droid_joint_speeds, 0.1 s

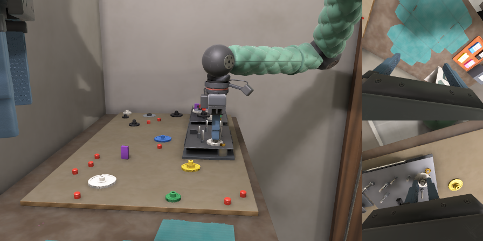R joints -47 42 22 138 44 -92 43, 300 -490 877, 1 0 -100, 42 91 0, 22. L joints 79 27 -85 102 80 -92 74, 739 -13 1094, 0 0 -100, 0 100 0, 110. Torso joints 836. Base. Camera 693 297 1153, -33 -91 -26, -94 34 0

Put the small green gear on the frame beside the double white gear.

[0.18, 0.10, -0.02, 0.14, 0.12, -0.25, 0.19, 0.80, 0.00, 0.00, 0.00, 0.00, 0.00, 0.00, 0.00, 0.00, -0.001, 0.000, 0.000, 0.00]
